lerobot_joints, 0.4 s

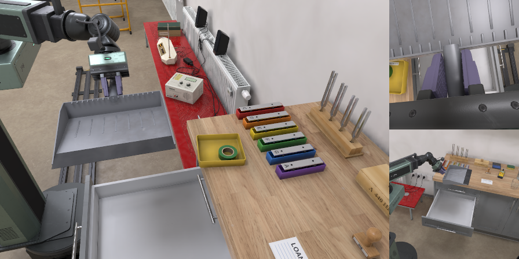R joints 29 33 20 -46 -68 -110, 448 -359 561, 1 -76 -65, -100 -1 0, 22. Torso joints 826. Base. Camera 510 -1014 963, 18 74 -65, 97 -23 0
{"j1.pos": 29.0, "j2.pos": 32.8, "j3.pos": 20.3, "j4.pos": -45.5, "j5.pos": -68.0, "j6.pos": -110.1, "grip.pos": 23, "t1.pos": 826.4, "forward.pos": 0.0, "left.pos": 0.0, "turn_left.pos": 0.0}

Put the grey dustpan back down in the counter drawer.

{"j1.pos": 29.1, "j2.pos": 33.0, "j3.pos": 20.5, "j4.pos": -45.5, "j5.pos": -68.0, "j6.pos": -110.2, "grip.pos": 0, "t1.pos": 800.9, "forward.pos": 0.0, "left.pos": -0.1, "turn_left.pos": 0.0}
